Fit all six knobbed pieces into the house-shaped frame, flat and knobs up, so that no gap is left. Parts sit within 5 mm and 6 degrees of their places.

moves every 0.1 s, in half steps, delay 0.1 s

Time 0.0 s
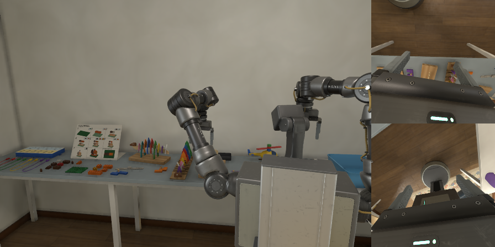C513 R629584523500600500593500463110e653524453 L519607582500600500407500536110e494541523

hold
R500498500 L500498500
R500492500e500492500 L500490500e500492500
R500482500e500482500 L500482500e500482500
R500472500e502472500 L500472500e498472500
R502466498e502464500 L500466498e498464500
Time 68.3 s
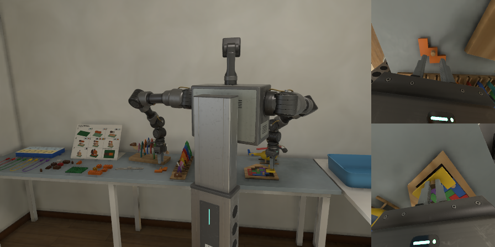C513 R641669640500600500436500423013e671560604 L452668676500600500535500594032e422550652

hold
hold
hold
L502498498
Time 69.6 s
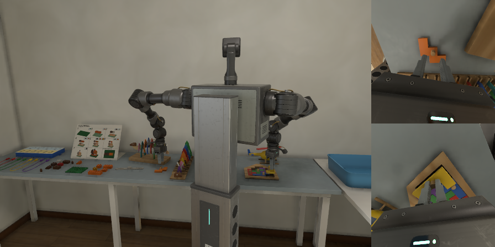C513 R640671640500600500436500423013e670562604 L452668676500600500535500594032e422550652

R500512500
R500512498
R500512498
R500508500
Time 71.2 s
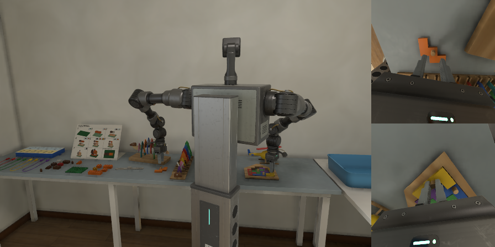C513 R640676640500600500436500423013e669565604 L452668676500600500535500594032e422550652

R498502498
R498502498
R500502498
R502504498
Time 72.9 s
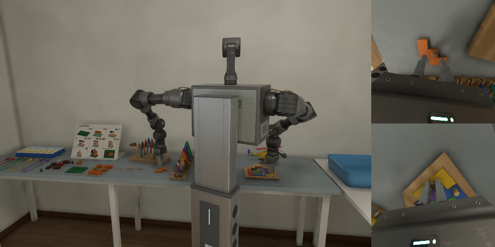C513 R640678640500600500436500423013e670569602 L452674676500600500535500594032e426552657

L500530500
L500516498
hold
hold
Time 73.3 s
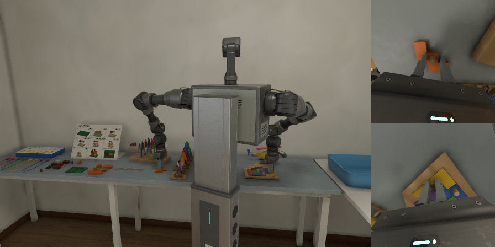C513 R640678640500600500436500423013e670569602 L452679676500600500535500594032e428554660

L500500500
L500500500500500500467
hold
hold
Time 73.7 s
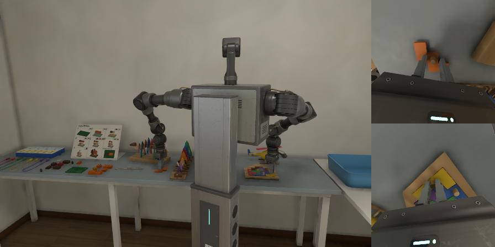C513 R640678640500600500436500423013e670569602 L452680676500600500535500594023e428554661

hold
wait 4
R500502500500500500510
hold
hold
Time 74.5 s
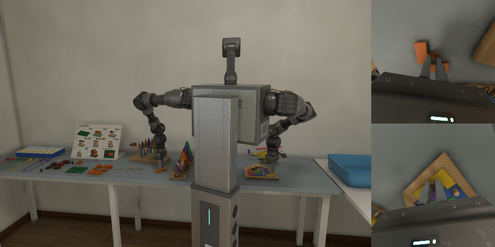C513 R640678640500600500436500423013e670569602 L452680676500600500535500594012e428554660

hold
hold
hold
R500488498 L500488500
R502472498 L500470500
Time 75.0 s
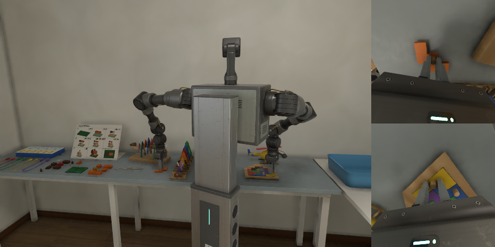C513 R640678640500600500436500423023e669569602 L452680676500600500535500594012e428554660

R507456491500500500510 L500446500
R510446476500498500500 L500426498
R521442456500496500500 L504412497
R535446429498494500500 L510404498500504500500
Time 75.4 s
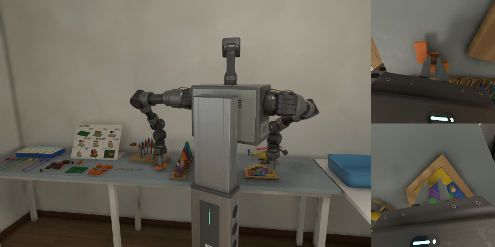C513 R641670638500600500436500423031e673563601 L451670676500600500535500594012e423550653

R545452407498494500500 L530404499500514500500
R553456394500492500500 L558408496500530500500
R550462398500492502500 L588418493500546500500
R542468412498494502500 L612430493498560502500
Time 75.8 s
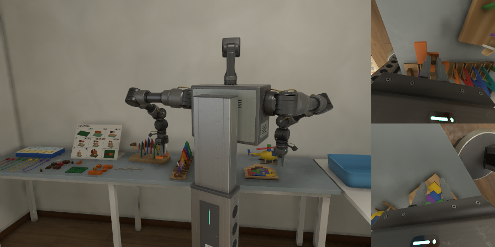C513 R651659618500600500441501420033e691553583 L459649676500600500548499588012e419546646

R528476440498496500500 L627446493498568502500
R516482465 L637456495498574500500
R508490487 L637464493498574498500
R503496495 L638468491500574498500e611518619
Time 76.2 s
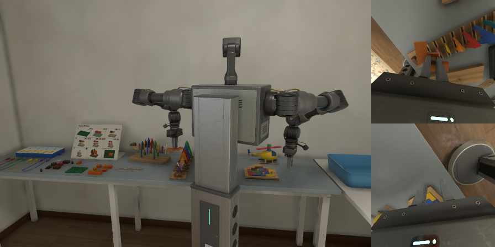C513 R656654607500600500443500418033e695550575 L482638674499600500580500561012e428548660

L640472490500576500500e636498623
L642476490500576500500e656470618
L644480490500576500500e674444603
L640486490500576500500e680430579
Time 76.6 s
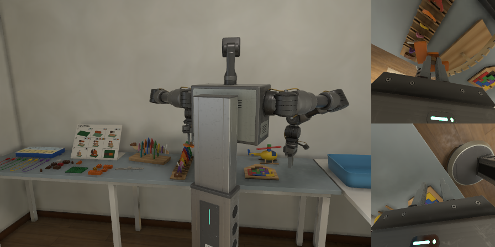C513 R656654606500600500442500418033e695550575 L514632672500600500600500505012e464545690

L638492491500576500500e682440554
Re498494500 L640498490500576500500e674468533
L642506490498576498500e657494518
R500498500500498500500 L642516490498576498500e651504505
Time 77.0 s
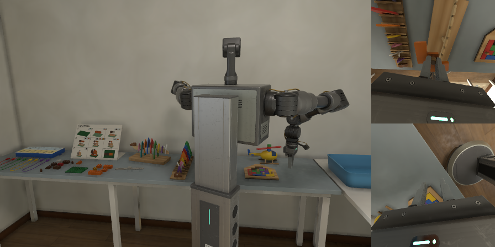C513 R656654606500600500442500418033e695549575 L543631670499600501588501452012e500537698

L638526491500574498500
R500500500 L638536491500574498500
L636546489500572498500
L630554490500570498500
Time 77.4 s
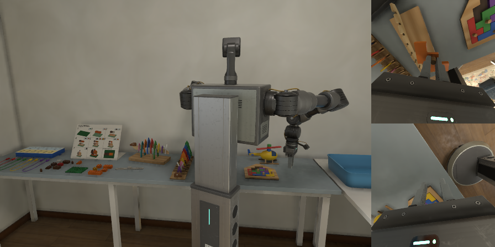C513 R656654606500600500443500418033e695549575 L571637668499600500552500414012e528542695

L629562492502568498500
L625568493502568498500
L625570493500566498500
L623570493500566498500
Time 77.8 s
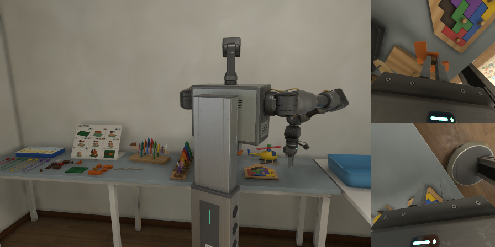C513 R656654606500600500443500418033e695549575 L597650666499600500505500400012e552551685

L614568493500562498500
L603566495502556498500
L575558498502540498500
L542548499502524498500
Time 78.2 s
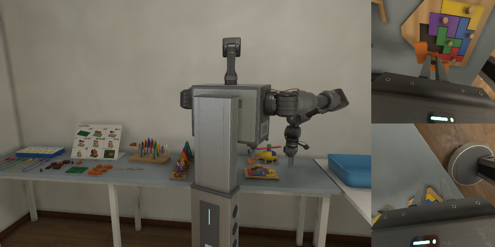C513 R656654606500600500443500418033e695549575 L618662664499600500467499405012e568558672

L516532501500510498500
L503516504
L499504504500500500500
hold
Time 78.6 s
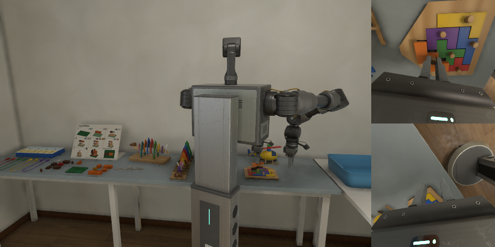C513 R656654606500600500443500418033e695549575 L624669664500600500457500410012e573564666

hold
hold
hold
hold
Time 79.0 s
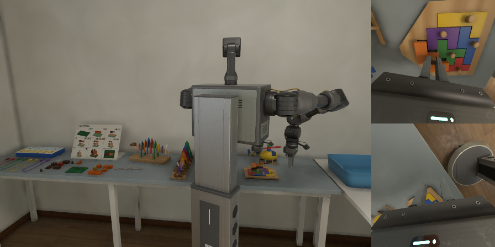C513 R656654606500600500443500418033e695549575 L624669664500600500457500410012e573564666

L498500500
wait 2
L498500500
L496504501
L496508503
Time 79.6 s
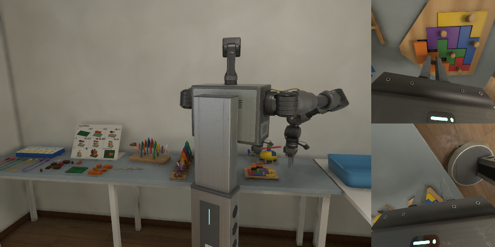C513 R656654606500600500443500418033e695549575 L623669664500600500457500410012e573564666

L496510503
L498510500
L500512498
L500512500
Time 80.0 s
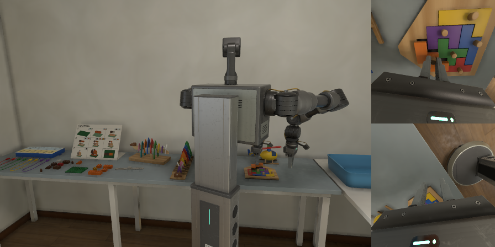C513 R656654606500600500443500418033e695549575 L623671665500600500457500410012e573565666

L500512500
L500510500
L500510500e496516499
L500508500e496518499
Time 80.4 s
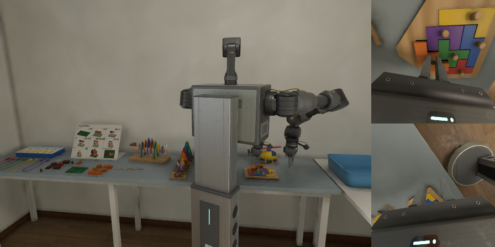C513 R656654606500600500443500418033e695549575 L623673665500600500457500410012e573567665

L500506500e496514499
L500502502
L498502500
L498502500
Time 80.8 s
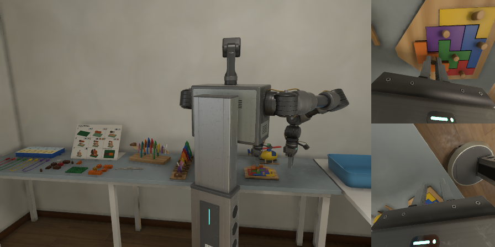C513 R656654606500600500443500418033e695549575 L623675665500600500457500410012e572570664

L498502498
L500502498
hold
L502502500
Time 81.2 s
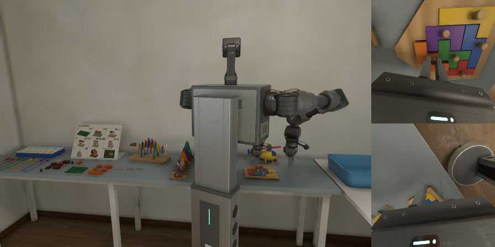C513 R656654606500600500443500418033e695549575 L623675665500600500457500410012e572570664

hold
L500502502
L498502502
L498502500
L496502499
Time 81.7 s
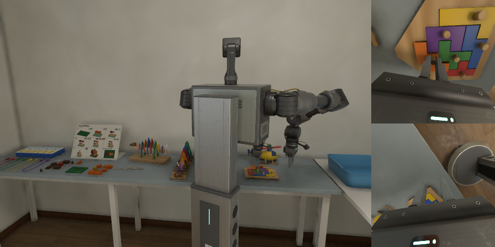C513 R656654606500600500443500418033e695549575 L623675665500600500457500410012e573571664

L498502498
L500504498
L500506500
L500506500
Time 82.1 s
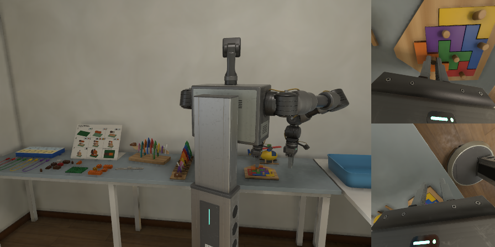C513 R656654606500600500443500418033e695549575 L623676665500600500457500410012e572571664

L500506500
L500506500
hold
hold
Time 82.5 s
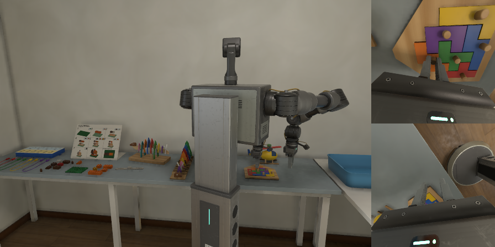C513 R656654606500600500443500418033e695549575 L623678665500600500457500410012e573572663

L500500500500500500511
hold
hold
hold
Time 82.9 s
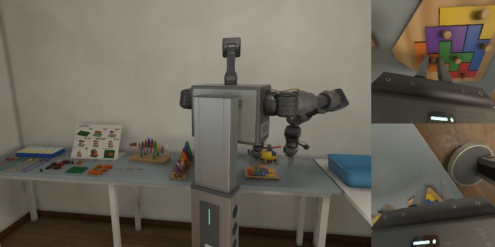C513 R656654606500600500443500418033e695549575 L623678665500600500457500410023e573572663

L500498500
L500484498
L497464496500500500540
L495442485500500500540
L493428469500500500540
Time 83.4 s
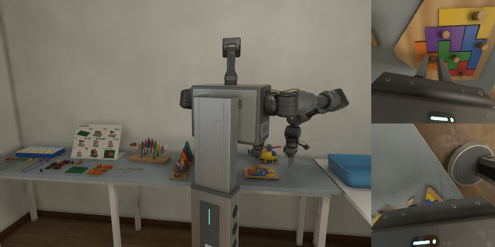C513 R656654606500600500443500418033e695549575 L623674664500600500457500410023e572570665

L492416453500500500539
L491412445
L492412455
L496420474
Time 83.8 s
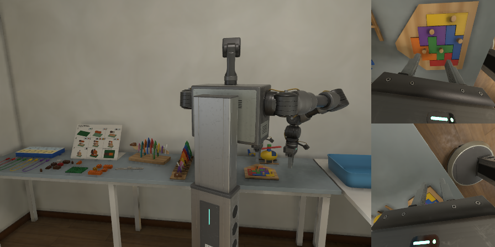C513 R656654606500600500443500418033e695549575 L621656655501600500457501410066e570555671

L498434490
L497448496
L498470500
hold
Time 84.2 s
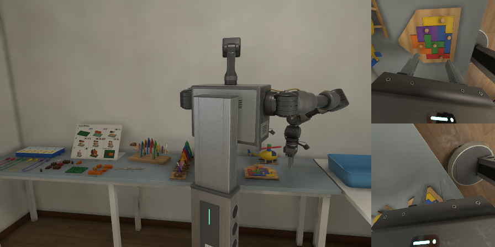C513 R656654606500600500443500418033e695549575 L621643652500600500457500410066e569548672

hold
hold
hold
hold
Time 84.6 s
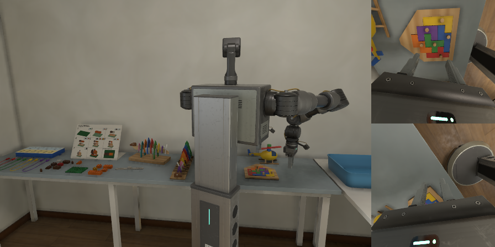C513 R656654606500600500443500418033e695549575 L621643653500600500457500410066e569547672

hold
hold
hold
hold
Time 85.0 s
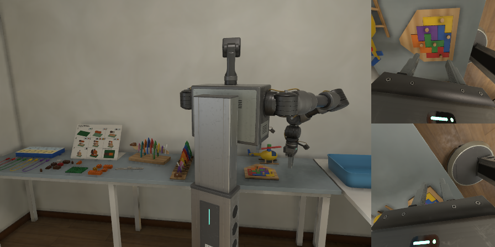C513 R656654606500600500443500418033e695549575 L621643653500600500457500410066e569548672

done
